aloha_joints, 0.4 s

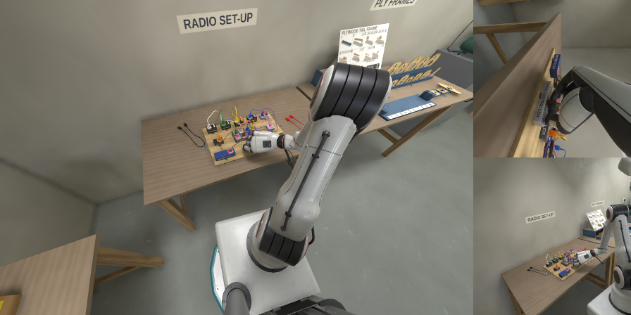R joints 38 26 128 -77 -77 -9, 563 -90 35, 78 10 -62, -5 99 10, 0, tips 23 52 153, 26 80 156, 9 64 89, -15 61 80, -31 59 72. Torso joints 508. Base. Camera 10 138 715, 57 -14 -81, -25 -97 0
[0.657, 0.447, 2.228, -1.349, -1.351, -0.153, 0.00, 0.023, 0.052, 0.153, 0.026, 0.080, 0.156, 0.009, 0.064, 0.089, -0.015, 0.061, 0.080, -0.031, 0.059, 0.072, 0.508, 0.000, 0.000, 0.000]

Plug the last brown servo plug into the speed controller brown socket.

[0.655, 0.449, 2.228, -1.344, -1.353, -0.154, 0.00, 0.027, 0.074, 0.142, 0.030, 0.058, 0.143, 0.009, 0.064, 0.089, -0.015, 0.062, 0.080, -0.030, 0.059, 0.073, 0.507, 0.000, 0.000, 0.000]
